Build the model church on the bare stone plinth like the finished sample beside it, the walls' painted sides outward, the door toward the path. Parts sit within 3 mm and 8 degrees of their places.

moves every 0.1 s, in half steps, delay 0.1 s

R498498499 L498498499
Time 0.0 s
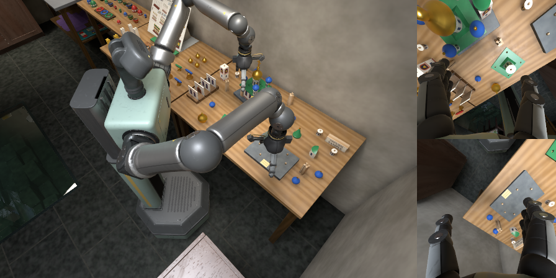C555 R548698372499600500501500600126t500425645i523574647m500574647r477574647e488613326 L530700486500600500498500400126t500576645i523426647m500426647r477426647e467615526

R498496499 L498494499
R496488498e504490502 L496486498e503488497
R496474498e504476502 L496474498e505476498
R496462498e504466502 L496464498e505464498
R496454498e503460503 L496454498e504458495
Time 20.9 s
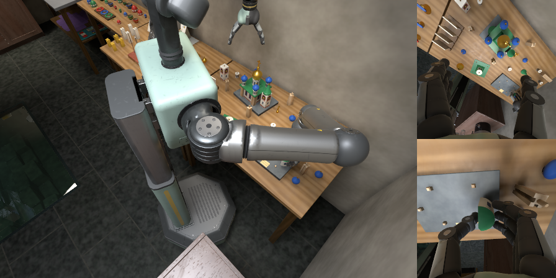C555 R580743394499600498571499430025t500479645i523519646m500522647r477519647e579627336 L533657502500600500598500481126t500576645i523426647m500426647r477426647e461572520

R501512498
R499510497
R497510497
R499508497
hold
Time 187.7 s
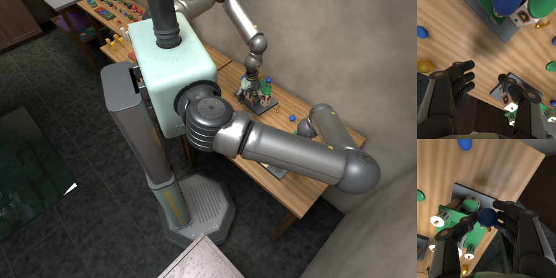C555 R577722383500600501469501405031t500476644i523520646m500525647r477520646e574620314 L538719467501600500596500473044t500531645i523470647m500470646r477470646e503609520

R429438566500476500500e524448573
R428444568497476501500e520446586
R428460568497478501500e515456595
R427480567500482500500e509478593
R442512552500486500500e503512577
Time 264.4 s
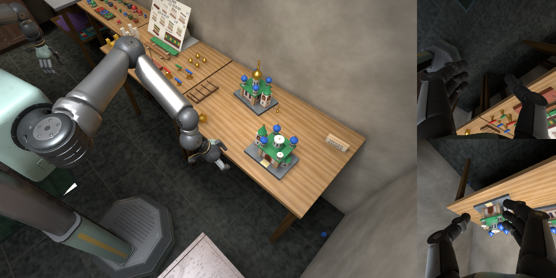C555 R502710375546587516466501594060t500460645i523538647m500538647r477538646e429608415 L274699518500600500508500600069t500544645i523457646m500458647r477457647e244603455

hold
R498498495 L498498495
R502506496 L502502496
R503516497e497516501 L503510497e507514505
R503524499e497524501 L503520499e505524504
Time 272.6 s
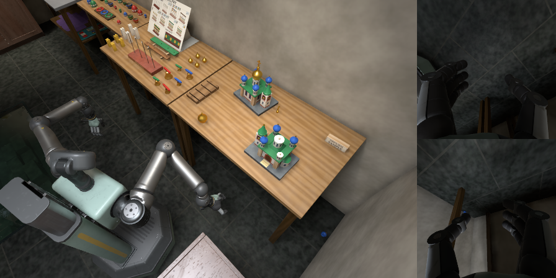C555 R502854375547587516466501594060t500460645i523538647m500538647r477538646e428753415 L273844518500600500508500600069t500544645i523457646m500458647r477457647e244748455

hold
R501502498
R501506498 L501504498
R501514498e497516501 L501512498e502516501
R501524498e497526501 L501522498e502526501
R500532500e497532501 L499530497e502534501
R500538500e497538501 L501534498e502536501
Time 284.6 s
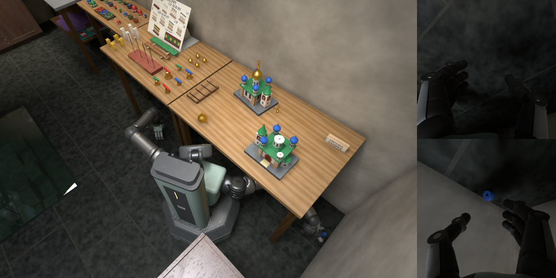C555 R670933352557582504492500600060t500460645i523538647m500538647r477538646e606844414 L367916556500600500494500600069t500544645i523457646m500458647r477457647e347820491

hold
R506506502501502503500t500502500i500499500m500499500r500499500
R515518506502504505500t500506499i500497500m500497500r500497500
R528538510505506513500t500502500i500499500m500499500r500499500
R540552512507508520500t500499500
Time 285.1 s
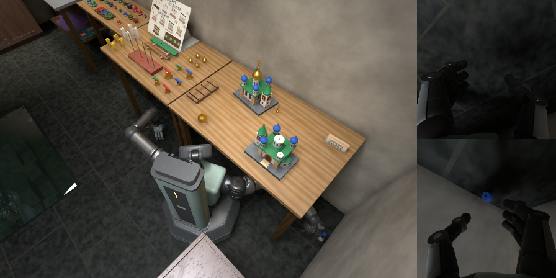C555 R672935354555583504494499600058t500461645i523538647m500537647r477537646e606844414 L367916556500600500494500600069t500544645i523457646m500458647r477457647e347820491

R540552512507510520500t500498500
R534542512506508516500
R525528508504506510500
R516516504502504505500
R509510504501502503500
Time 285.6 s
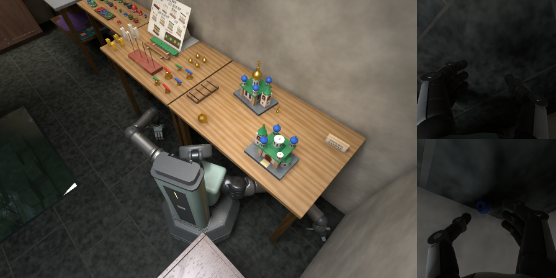C555 R681947357542591505502493600057t500461645i523537647m500537647r477537646e608846402 L367916556500600500494500600069t500544645i523457646m500458647r477457647e347820491

R506506502
hold
hold
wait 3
R503506499
R506514500
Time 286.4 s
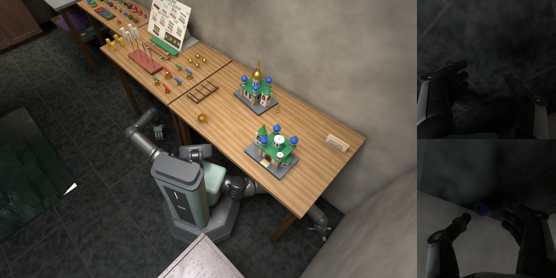C555 R682949357541591505503493600058t500461645i523537647m500537647r477537646e608847400 L367916556500600500494500600069t500544645i523457646m500458647r477457647e347820491

R509522499
R511526500
R509522499
R507514499
R504508500e496516494
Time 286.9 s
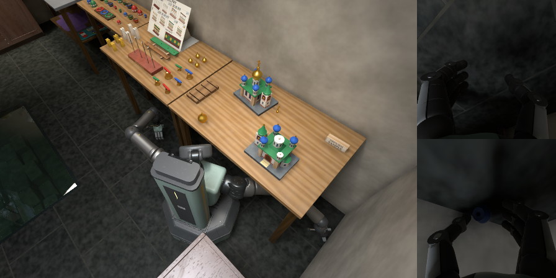C555 R684955357541591505503493600058t500461645i523537647m500537647r477537646e607851396 L367916556500600500494500600069t500544645i523457646m500458647r477457647e347820491

R502504501e496518500
R499502502
R500500500
hold
hold
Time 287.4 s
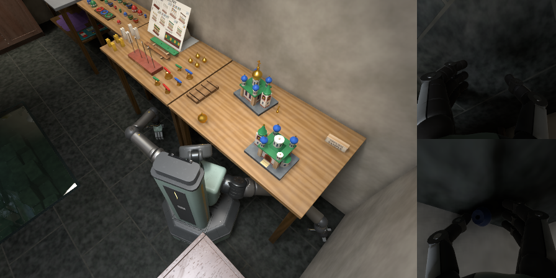C555 R685957357541591505503493600058t500461645i523537647m500537647r477537646e606853396 L367916556500600500494500600069t500544645i523457646m500458647r477457647e347820491

hold
R501500498t500503500i500497500m500497500r500497500
R503502499t500507500i500493500m500493500r500493500
Rt500510500i500490500m500490500r500490500
Rt500512500i500488500m500488500r500488500
Rt500510500i500488500m500495500r500495500
Rt500505500m500495500r500495500
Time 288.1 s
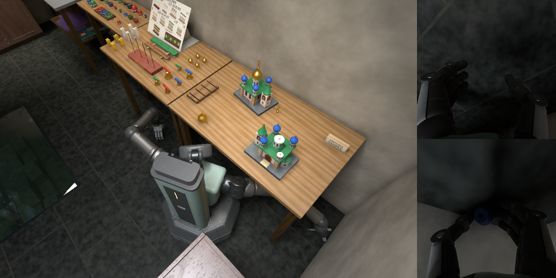C555 R685957357541591506503493600041t500469645i523533647m500528647r477528647e606854395 L367916556500600500493500600069t500544645i523457646m500458647r477457647e347820491

Rt500504500i500494499m500497500r500497500
Rt500499500i500493499
Rm500500499
Rt500499500
hold
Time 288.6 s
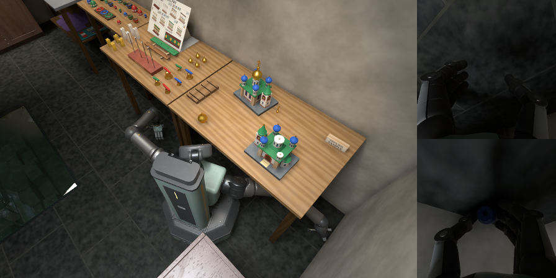C555 R685957357541591506503492600034t500473645i523529647m500525647r477523646e606854395 L367916556500600500493500600069t500544645i523457646m500458647r477457647e347820491

hold
Rm500501501
hold
Rt500503499i500497499m500499500r500499500
Rt500507498i500496499m500497499r500497499
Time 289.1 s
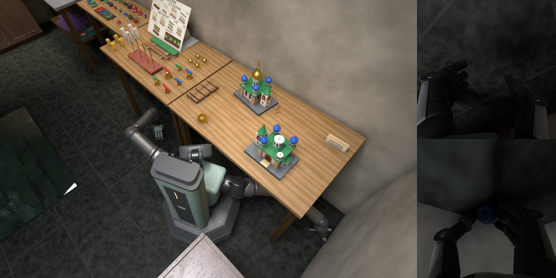C555 R685957357541591506503492600036t500473645i523529647m500526647r477523646e606854395 L367916556500600500494500600069t500544645i523457646m500458647r477457647e347820491

Rt500508498i500495499m500496499r500496499
hold
R498500499i500493499m500496499
R497494501500500500500m500494499r500498500
R498486504t500504499r500499500
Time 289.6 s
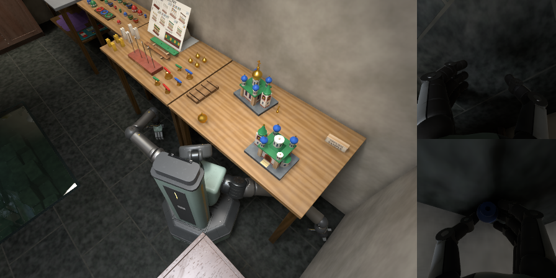C555 R685957357541591505503493600027t500479643i523527646m500524646r477519646e606854395 L367916556500600500494500600069t500544645i523457646m500458647r477457647e347820491

R498484504t500502500m500498500
R497486503t500499501m500501500r500502500
R497488503
R499490502m500501501
Rt500495501i500499501m500501501r500503501
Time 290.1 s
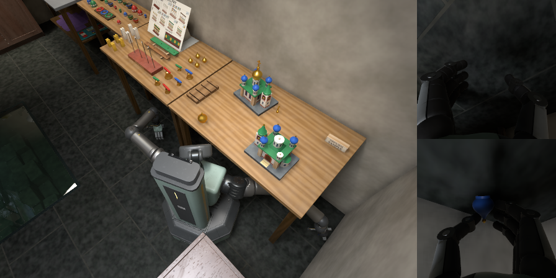C555 R684953358541591506503493600023t500481644i523523646m500521646r477519646e607851397 L367916556500600500494500600069t500544645i523457646m500458647r477457647e347820491

Rt500496501
hold
hold
hold
hold
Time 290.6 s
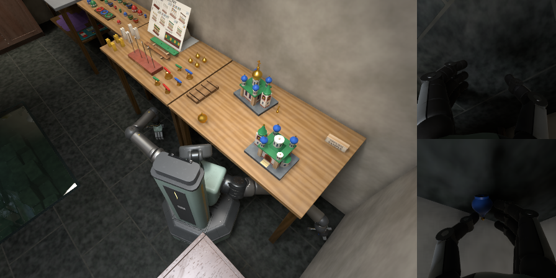C555 R685953358541591506503493600028t500477645i523522647m500522647r477522646e607851398 L367916556500600500494500600069t500544645i523457646m500458647r477457647e347820491

hold
hold
hold
hold
hold
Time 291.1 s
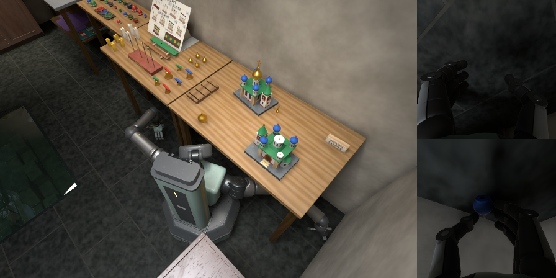C555 R685953358541591506503493600028t500477645i523522647m500522647r477522647e607851398 L367916556500600500494500600069t500544645i523457646m500458647r477457647e347820491

hold
hold
R498492499t500496500i500504500m500503500r500504500
R496486498501500503500t500493500i500507500m500507500r500507500
R494488500501500507500t500490500i500510500m500510500r500510500
R490496498501500513500t500490500i500509500m500510500r500509500
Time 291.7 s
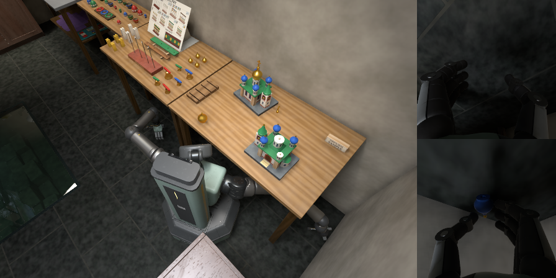C555 R684952358540591506503492600032t500474645i523525647m500524647r477525647e607850398 L367916556500600500494500600069t500544645i523457646m500458647r477457647e347820491

R486498496500502515500
R486498496500502515500
R486498496502500516500m500501500
R487496495502500516500i500501500r500501500
R492496499500500511500
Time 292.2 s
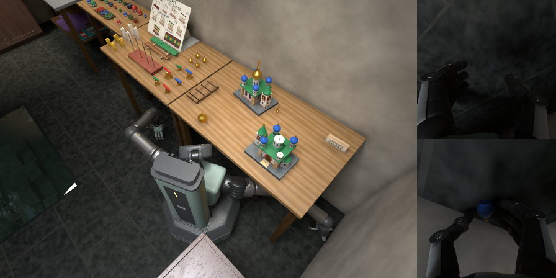C555 R681951357527596506505493600051t500465645i523533647m500534647r477533647e608849392 L367916556500600500494500600069t500544645i523457646m500458647r477457647e347820491

hold
hold
hold
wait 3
R502506501
R504514500
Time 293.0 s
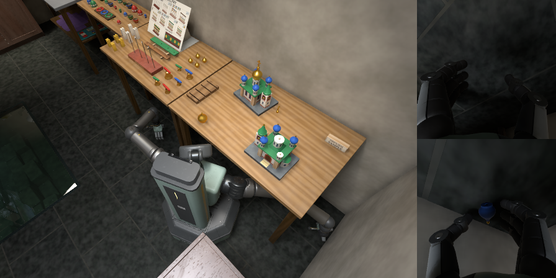C555 R679951357523597506505493600051t500465645i523534647m500534647r477534647e608849389 L367916556500600500494500600069t500544645i523457646m500458647r477457647e347820491

R506516500
R506514500
R506516502e493522486
R504514502501500498500e494524489
R502508501e497512492
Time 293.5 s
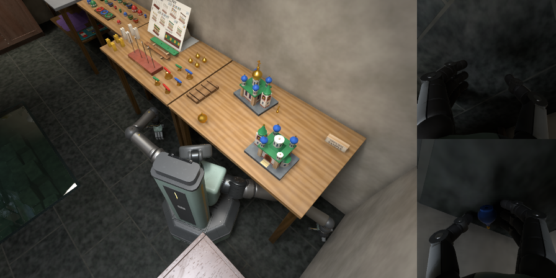C555 R681956357523597505505493600051t500465645i523534647m500534647r477534647e606853385 L367916556500600500493500600069t500544645i523457646m500458647r477457647e347820491

hold
hold
R500498500
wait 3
Rt500503500i500496500m500496500r500497500
Rt500507500i500493500m500493500r500493500
Rt500510500i500490500m500490500r500490500
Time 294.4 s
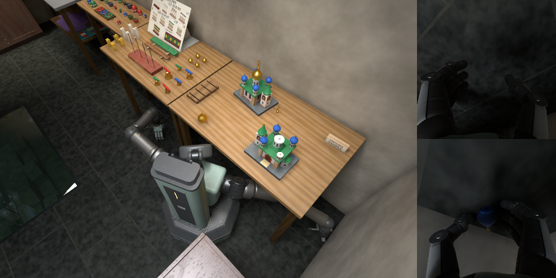C555 R681957357524597506505493600051t500465645i523533647m500533647r477533647e606854384 L367916556500600500494500600069t500544645i523457646m500458647r477457647e347820491

Rt500502500i500499500m500499500r500499500
Rt500505499i500497499m500497499r500497499
Rt500501500i500498500m500498500r500498500
Rt500505500i500495500m500495500r500495500
hold
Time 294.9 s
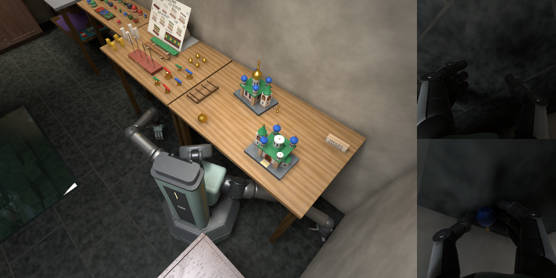C555 R681957357523597506505493600037t500472644i523526646m500526646r477527646e606854384 L367916556500600500494500600069t500544645i523457646m500458647r477457647e347820491

Rt500501500i500500499m500500499r500501500
Rt500504499i500500499m500498499r500500499
Rt500506498i500499499m500497499r500499499
hold
Rt500506498i500497500m500494499r500497500
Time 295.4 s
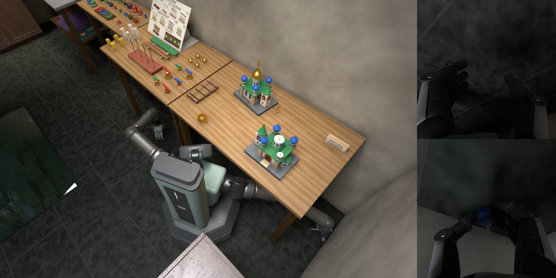C555 R681957357523597506505493600034t500474645i523524646m500526646r477524646e606854384 L367916556500600500494500600069t500544645i523457646m500458647r477457647e347820491

Rt500505499
Rm500493499
hold
Rt500505499i500499500m500492499r500499500
Rm500492498
Ri500499500r500499500
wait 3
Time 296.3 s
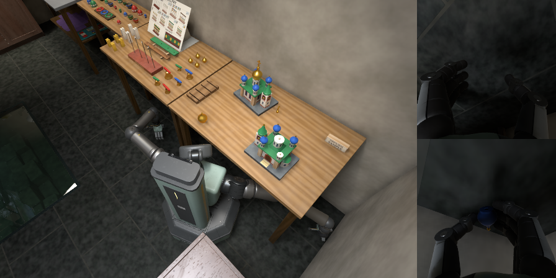C555 R681957357523597506505493600033t500475644i523520646m500526647r477520646e606854384 L367916556500600500494500600069t500544645i523457646m500458647r477457647e347820491

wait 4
R500492500
R500486500
R497482501
R497478503
R493470506
R493466506
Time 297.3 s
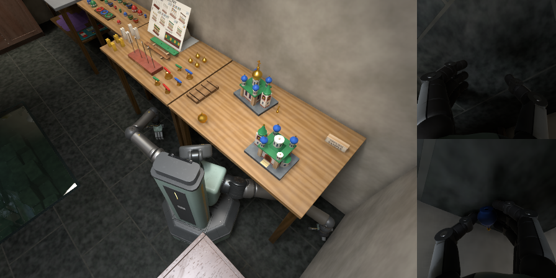C555 R681954357523597506505493600033t500475644i523520646m500526647r477520646e607852387 L367916556500600500494500600069t500544645i523457646m500458647r477457647e347820491

R496476505
hold
hold
hold
hold
R492496510e500506522
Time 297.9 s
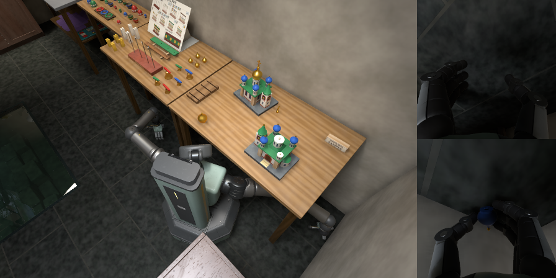C555 R680949358523597506505493600033t500475644i523520646m500526647r477520646e608849392 L367916556500600500494500600069t500544645i523457646m500458647r477457647e347820491

R484494524501496498500
R475490539502492496500
R468488545500492496500
R460486555500492496500
R454482563500490494500
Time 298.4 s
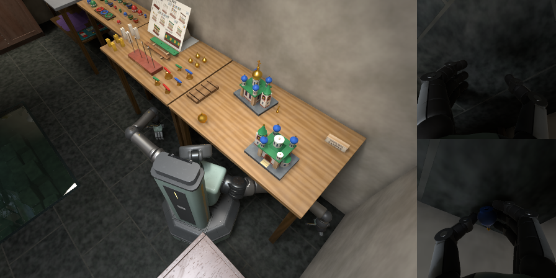C555 R675947365525596507501492600033t500475644i523520646m500526647r477520646e607849405 L367916556500600500494500600069t500544645i523457646m500458647r477457647e347820491

R451480571499488493500
R448480574499488493500
R448482574500488494500
R448482574500486494500e457496582
R448482574500486494500e451498581
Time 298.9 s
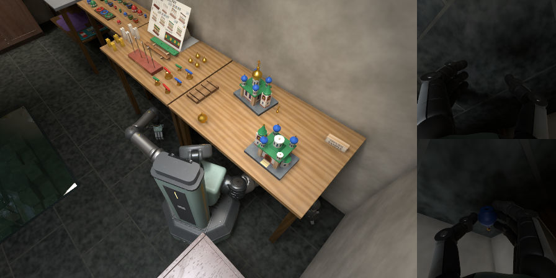C555 R661942384531595510489493599033t500475644i523520646m500526647r477520646e599847431 L367916556500600500494500600069t500544645i523457646m500458647r477457647e347820491

R445482575500488494500
R448482574500488494500
R448482574500488494500
R448484574500488494500
R448484574500488494500
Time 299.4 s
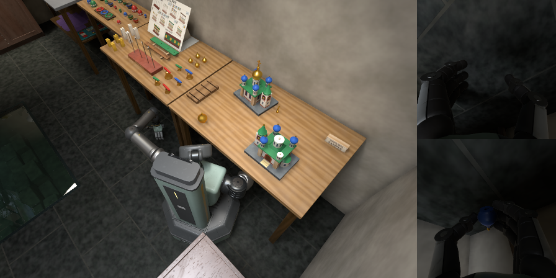C555 R646937404535593514477494597033t500475644i523520646m500526647r477520646e584844452 L367916556500600500494500600069t500544645i523457646m500458647r477457647e347820490

R448482574500488494500
R448482574500486494500
R448482574500486494500
R448482574500488494500
R451484566500490494500
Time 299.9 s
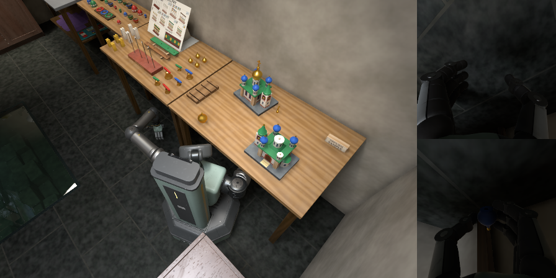C555 R632933425539590519465496594033t500475644i523520646m500526647r477520646e565839467 L367917556500600500494500600069t500544645i523457646m500458647r477457647e347820490

R456486560500490494500
R463490552500490496500
R472490542500492496500
R479492530i500499500m500491498
R485494520501496498500
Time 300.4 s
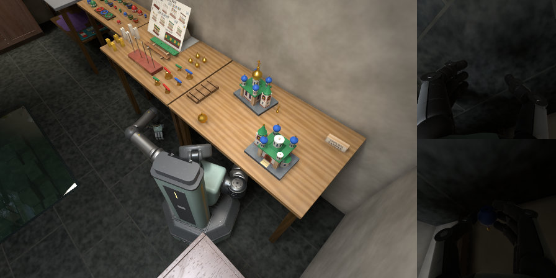C555 R621929440542588522456499590033t500475644i523520646m500526647r477520646e545836476 L367917556500600500494500600069t500544645i523457646m500458647r477457647e347820490

R494498510
hold
hold
R501500498
hold
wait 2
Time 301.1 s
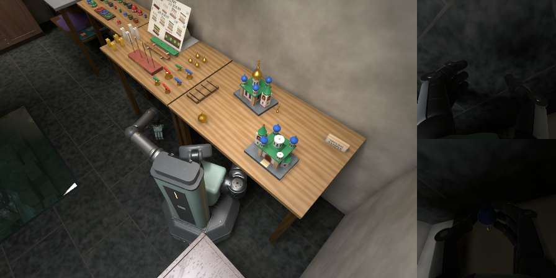C555 R619928443543588523455499589033t500475644i523519646m500526647r477520646e541835477 L367917556500600500494500600069t500544645i523457646m500458647r477457647e347820490

R501502498
hold
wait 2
B499501500
B494505499
B488511497
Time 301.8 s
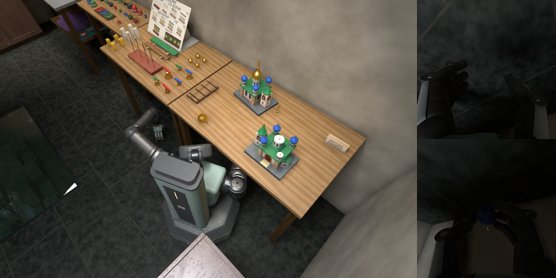C555 R618929442543588523455499589033t500475644i523519646m500526647r477520646e541835477 L366917556500600500494500600069t500544645i523457646m500458647r477457647e347820490

B482516495
B476521494
B471526493
B467530492
B462534491
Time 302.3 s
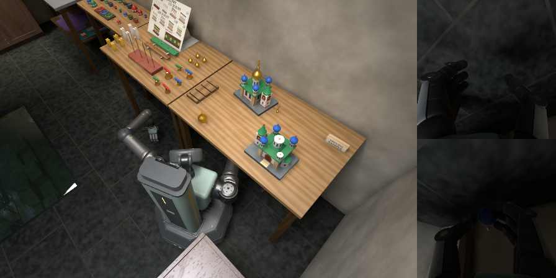C555 R604929431543588522457499590033t500475644i523519646m500526647r477520646e529835468 L355916551500600500496500600069t500544645i523457646m500458647r477457647e335820486

B458538490
B455541489
B453543488
B451544488
B450545488
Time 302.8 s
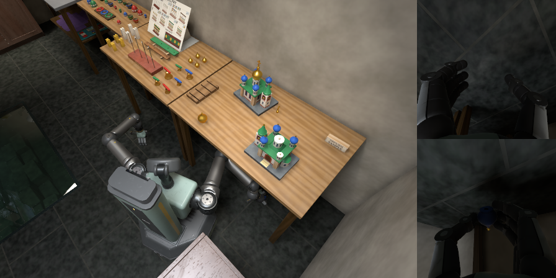C555 R575929411544588520461499592033t500475644i523519646m500526647r477520646e503835452 L331917541500600500500500600069t500544645i523457646m500458647r477457647e310820477

B450546488
B450546488
B451544488
B453542488
B455541489
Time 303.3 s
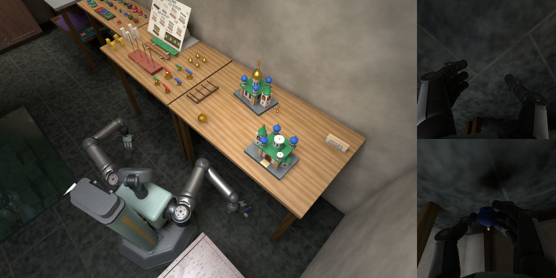C555 R544929391545587518465499594033t500475644i523519646m500526647r477520646e471835433 L306917532500600500504500600069t500544645i523457646m500458647r477457647e279820468

B458538490
B462534491
B466530491
B471526493
B476522494
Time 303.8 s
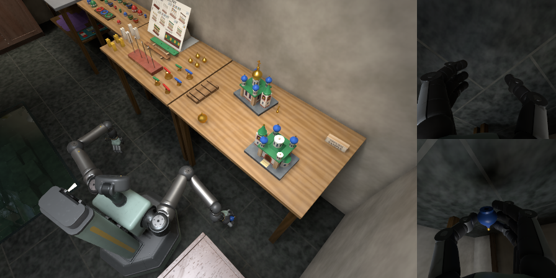C555 R517929374546587516468499595033t500475644i523519646m500526647r477520646e445835420 L284917524500600500508500600069t500544645i523457646m500458647r477457647e255820462

B482517496
B488511497
R500500500 B494505498
hold
hold
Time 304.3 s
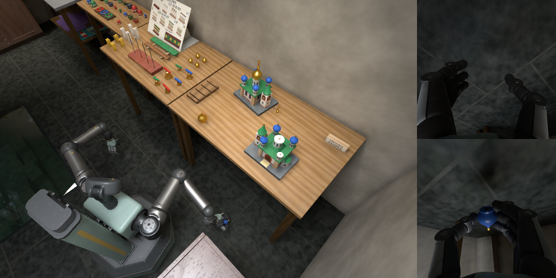C555 R505929368546587516470499595033t500475644i523519646m500526647r477520646e434835415 L275917522500600500510500600069t500544645i523457646m500458647r477457647e245820460

hold
hold
Ri500504501r500499500
Rt500505499
Ri500504501
Ri500504500
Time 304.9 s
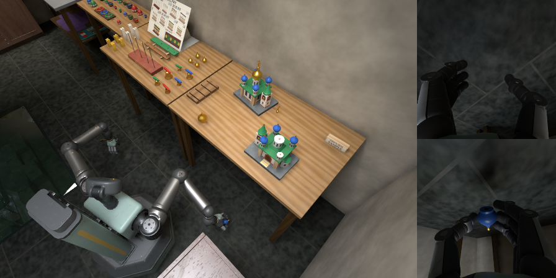C555 R505929368546588516470499595033t500475644i523522646m500526647r477519646e434835415 L275917522500600500510500600069t500544645i523457646m500458647r477457647e245820460

Ri500504500
hold
Ri500504500
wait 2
R500498500 L500496500
R500494500 L500490500
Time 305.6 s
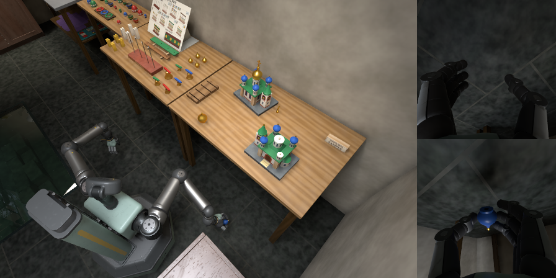C555 R505929368546588516470499595033t500475645i523528647m500526647r477519646e434835415 L275917522500600500510500600069t500544645i523457646m500458647r477457647e245820460

R500486500e500488500 L501484498e501484503
R501478498e500478500 L501476498e501476503
R501472498e500472500 L500470500e503470503
R500468500e498468499 L498466499e503466503
R500462500e497462501 L500458500e502460501
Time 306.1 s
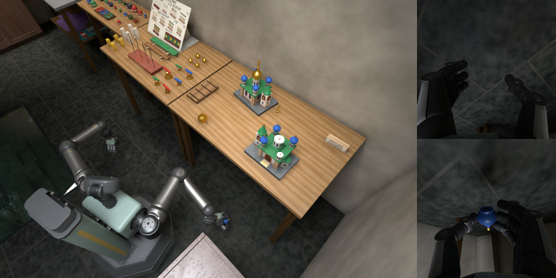C555 R505923368546588516470499595033t500475645i523528647m500526647r477519646e434830415 L275911522500600500510500600069t500544645i523457646m500458647r477457647e245816460

R500454500e500456500 L501452498e501454503
R498450499e500454500 L501446498e500458500
R501450498e500454500 L500448500e500460500
R501454498e500456500 L500454500e502458501
R500456500e500456500 L500454500e503456503
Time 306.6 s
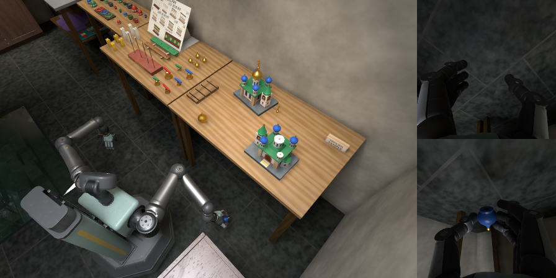C555 R505910368546587515470499595033t500475645i523528647m500526647r477519646e434819415 L275898522500600500510500600069t500544645i523457646m500458647r477457647e245805460

R500456500e497458501 L501454498e502458501
R500458500e497460501 L501456498e502458501
R500460500e498462499 L501460498e503458503
R498460499e500460500 L500458500e503458503
R501464498e500464500 L500460500e502462501
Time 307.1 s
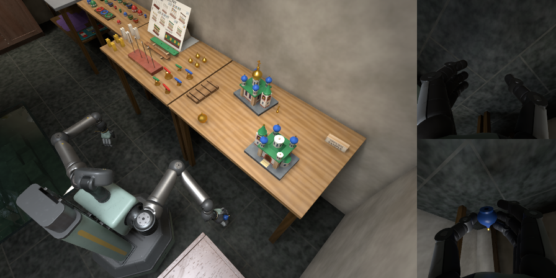C555 R505899368546588516470499595033t500475645i523528647m500526647r477519646e434807415 L275887522500600500510500600069t500544645i523457646m500458647r477457647e245793460

R501462498e500464500 L501458498e502464501
R500466500e497468501 L499466497e501466503
R500462500e497464501 L500460500e503464503
R500460500e498460499 L500458500e503460503
R501456498e500456500 L500452500e502456501
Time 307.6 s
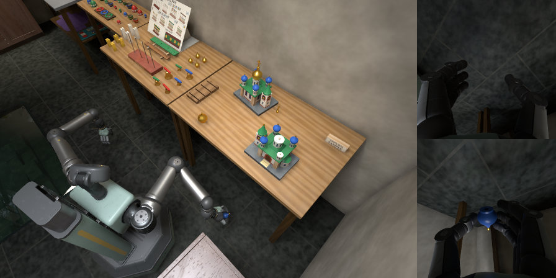C555 R505889369546587516470499595033t500475645i523528647m500526647r477519646e434797415 L275877522500600500510500600069t500544645i523457646m500458647r477457647e245783460

R501462498e500462500 L501458498e502458501
R501468498e497468501 L501466498e503464503
R500462500e497462501 L501460498e503462503
R498458499e497458501 L499456497e502458501
R499458497e497460501 L501456498e502458501
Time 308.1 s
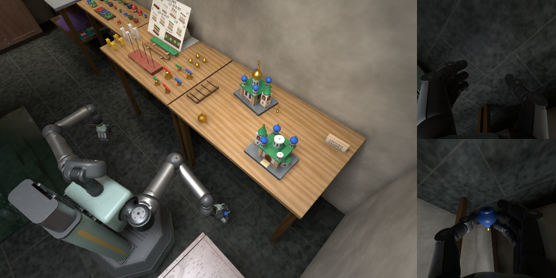C555 R505879368546588515470499595033t500475645i523528647m500526647r477519646e435786415 L275867522500600500510500600069t500544645i523457646m500458647r477457647e245772460

R501456498e498460499 L500456500e503458503
R502454501e500456500 L500452500e503454503
R500462500e500462500 L501458498e501460503
R499464497e497466501 L501462498e502466501
R501460498e497462501 L499460497e501462503
